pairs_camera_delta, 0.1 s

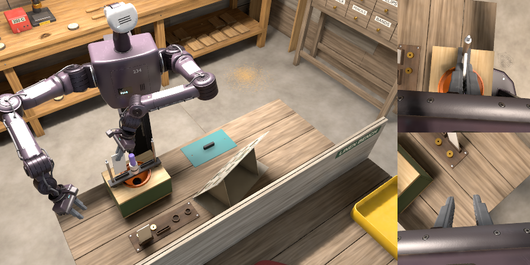R -471 320 1389, 43 65 63, -10 73 -68, 30. L -360 111 1537, -39 79 46, -55 -61 58, 3. Base. Camera 2231, -1 -68 -73

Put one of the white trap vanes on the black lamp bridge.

R: position x=+1 y=+1 z=-1 rotation rx=+0.0 ry=+0.0 rz=+0.0 | L: position x=-2 y=+6 z=+13 rotation rx=+0.0 ry=+0.0 rz=+0.7 grip=-3 | base forward=+0 left=+0 turn_left=+0.0
